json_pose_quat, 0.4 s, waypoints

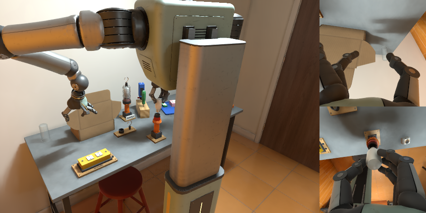R 390 -112 1017, 0 0 -100, 11 -99 0, 33, tips 0 -23 145, 23 18 145, 0 27 147, -23 19 145. L 458 339 976, 41 11 -91, -25 97 0, 63, tips 0 41 145, 23 -102 129, 0 -40 146, -23 -102 129. Camera -589 459 1518, 77 -46 -43, -49 -87 5
{"right": {"position": [0.390, -0.112, 1.017], "rotation": [0.000, -0.998, -0.055, -0.001], "gripper": 0.033, "thumb": [0.000, -0.023, 0.145], "index": [0.023, 0.018, 0.145], "middle": [0.000, 0.027, 0.147], "ring": [-0.023, 0.019, 0.145]}, "left": {"position": [0.458, 0.339, 0.976], "rotation": [0.214, -0.123, 0.969, 0.030], "gripper": 0.063, "thumb": [0.000, 0.041, 0.145], "index": [0.023, -0.102, 0.129], "middle": [0.000, -0.040, 0.146], "ring": [-0.023, -0.102, 0.129]}}

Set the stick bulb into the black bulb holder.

{"right": {"position": [0.391, -0.111, 1.010], "rotation": [-0.004, -0.998, -0.056, -0.006], "gripper": 0.019, "thumb": [0.000, -0.021, 0.144], "index": [0.023, 0.020, 0.146], "middle": [0.000, 0.020, 0.146], "ring": [-0.023, 0.020, 0.146]}, "left": {"position": [0.458, 0.338, 0.977], "gripper": 0.064, "index": [0.023, -0.102, 0.130], "middle": [0.000, -0.040, 0.147], "ring": [-0.023, -0.102, 0.130]}}
